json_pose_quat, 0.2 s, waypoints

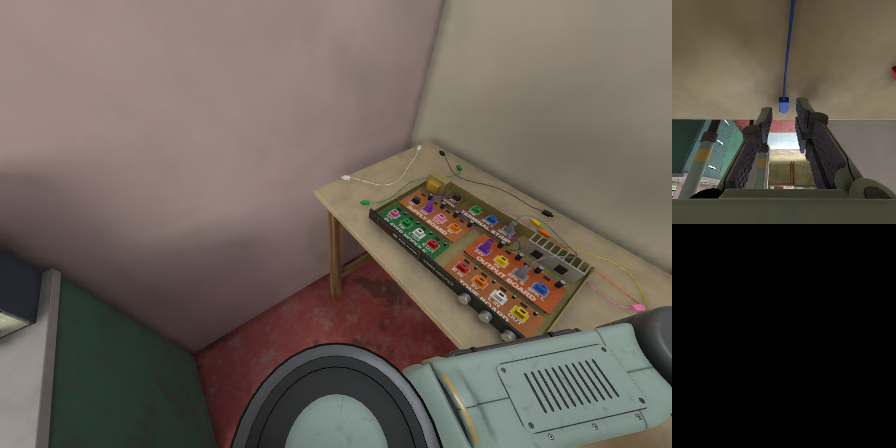R 46 -568 36, -29 40 -87, -82 -58 1, 30. Base. Camera 235 0 546, 67 0 -75, 0 -100 0
{"arm": {"position": [0.046, -0.568, 0.036], "rotation": [0.115, -0.858, 0.444, 0.231], "gripper": 0.030}, "base": [0.000, 0.000, 0.000]}

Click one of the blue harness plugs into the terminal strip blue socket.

{"arm": {"position": [0.046, -0.568, 0.029], "rotation": [0.123, -0.854, 0.448, 0.235]}}
